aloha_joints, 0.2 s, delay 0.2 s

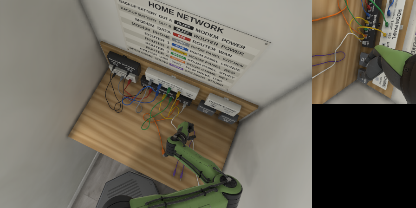R joints -45 66 110 -66 41, 239 -556 983, -35 -65 -68, 94 -23 -26, 11, tips 15 29 124, 15 65 125, 7 43 74, -10 40 66. Torso joints 904. Base. Camera 141 -307 2063, 28 -13 -95, -42 -91 -1
[-0.785, 1.153, 1.920, -1.148, 0.722, 0.11, 0.015, 0.029, 0.124, 0.015, 0.065, 0.125, 0.007, 0.043, 0.074, -0.010, 0.040, 0.066, 0.904, 0.000, 0.000, 0.000]

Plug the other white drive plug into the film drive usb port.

[-0.803, 1.032, 1.908, -1.297, 0.877, 0.11, 0.015, 0.029, 0.124, 0.015, 0.065, 0.125, 0.007, 0.043, 0.073, -0.010, 0.040, 0.065, 0.904, 0.000, 0.000, 0.000]
